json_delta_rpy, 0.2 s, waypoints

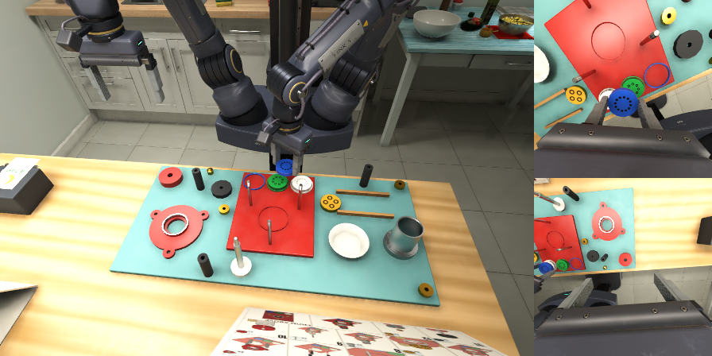R 408 -294 1172, 0 0 -100, 1 -100 0, 110. L 379 29 969, 0 0 -100, -55 -84 0, 52. Base. Camera 912 59 1495, -67 -10 -73, -12 99 -3

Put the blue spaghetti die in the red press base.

{"right": {"position": {"x": -0.1, "y": 0.3, "z": 0.1}}, "left": {"position": {"x": -4.9, "y": -50.7, "z": -13.6}, "rotation": {"roll": 0.0, "pitch": 0.1, "yaw": -4.0}, "grip": 0.37}, "base": {"forward": -0.1, "left": -0.1, "turn_left": 0.0}}
